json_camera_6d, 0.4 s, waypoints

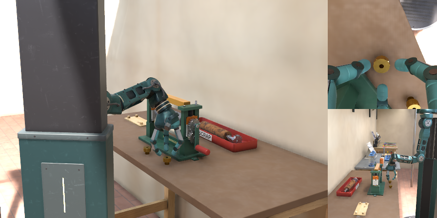R 10 156 1560, -1 97 24, -88 -12 46, 45, tips 0 -30 152, 27 15 152, -27 16 152. Base. Camera 574, 1 -97 -24
{"arm": {"position": [0.010, 0.156, 1.560], "rotation": [-0.476, 0.205, -0.855, -0.879, -0.118, 0.461], "gripper": 0.045, "thumb": [0.000, -0.030, 0.152], "index": [0.027, 0.015, 0.152], "middle": [-0.027, 0.016, 0.152]}, "base": [0.000, 0.000, 0.000]}

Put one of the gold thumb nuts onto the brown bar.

{"arm": {"position": [0.011, 0.182, 1.565], "rotation": [-0.475, 0.206, -0.856, -0.880, -0.115, 0.460], "gripper": 0.045, "thumb": [0.000, -0.029, 0.153], "index": [0.027, 0.016, 0.152], "middle": [-0.027, 0.015, 0.152]}, "base": [0.000, 0.000, 0.000]}
